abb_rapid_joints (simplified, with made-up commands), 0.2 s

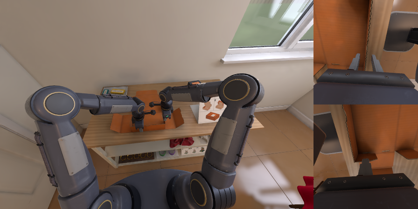R joints -2 35 17 100 -35 57 -48, 461 -124 85, 1 0 -100, 100 -5 1, 0. L joints -15 42 14 102 -35 52 -41, 433 42 55, 0 0 -100, -100 4 0, 34. Torso joints 412. Base. Head -8 47. Camera 52 -11 676, 68 -9 -73, -14 -99 0
T_ROB_R: MoveAbsJ [-2.1,34.9,17.2,100.3,-35.2,57.3,-48.1], v10, fine, tool0;
T_ROB_R: g_MoveTo 0.0;
T_ROB_L: MoveAbsJ [-14.9,41.5,13.5,102.1,-35.0,52.2,-41.2], v10, fine, tool0;
T_ROB_L: g_MoveTo 34.5;
Set_torso [411.7];
Set_base [0.0,0.0,0.0];
Set_head [-7.9,46.6];

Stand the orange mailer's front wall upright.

T_ROB_R: MoveAbsJ [-2.0,35.3,17.1,100.8,-35.3,56.9,-47.9], v20, fine, tool0;
T_ROB_R: g_MoveTo 1.4;
T_ROB_L: MoveAbsJ [-14.8,41.5,13.7,102.0,-35.0,52.4,-41.7], v10, fine, tool0;
T_ROB_L: g_MoveTo 0.5;
Set_base [0.1,0.2,0.0];
